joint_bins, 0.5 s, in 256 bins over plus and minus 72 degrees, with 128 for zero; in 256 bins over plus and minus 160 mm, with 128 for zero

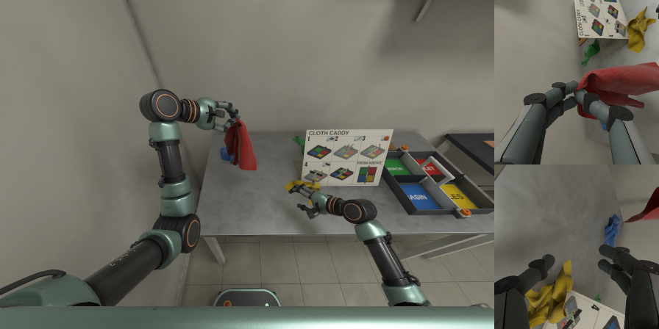R joints -13 27 118 53 -60 -33, 478 -208 942, 55 51 -66, 51 42 75, 59, tips 0 -39 145, 12 38 147, -12 38 147. L joints 37 -10 111 31 -99 -6, 614 46 1237, 58 -65 -50, -57 12 -81, 0, tips 0 6 145, 12 -6 148, -12 -6 145. Torso joints 792. Base. Head 0 49. Camera 131 -1 1551, 66 0 -75, 0 -100 0

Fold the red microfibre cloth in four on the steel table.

131 116 108 168 144 77 121 128 128 128 128 128 128 128 128 128 128 128 128 128 128 128 0 128 128 128 128 128 128 128 128 128 128 128 128 128 128 128
